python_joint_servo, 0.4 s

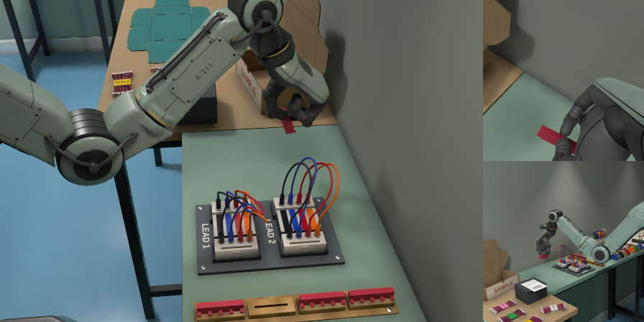R joints -18 34 95 -3 -104 19, 678 209 120, -20 11 -97, 98 0 -20, 0, tips 22 44 129, 25 67 131, 8 54 76, -14 52 68. Torso joints 557. Base. Camera 516 -525 633, 8 77 -64, 100 -9 1
arm.servo_j([-0.307, 0.601, 1.660, -0.053, -1.812, 0.332])
arm.gripper.move(0.000)
arm.move_thumb(0.022, 0.044, 0.129)
arm.move_index(0.025, 0.067, 0.131)
arm.move_middle(0.008, 0.054, 0.076)
arm.move_ring(-0.014, 0.052, 0.068)
torso.move(0.557)
base.move(0.000, 0.000, 0.000)

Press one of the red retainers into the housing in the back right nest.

arm.servo_j([-0.343, 0.658, 1.392, 0.083, -1.670, 0.141])
arm.move_thumb(0.024, 0.052, 0.124)
arm.move_index(0.027, 0.059, 0.126)
arm.move_middle(0.008, 0.053, 0.076)
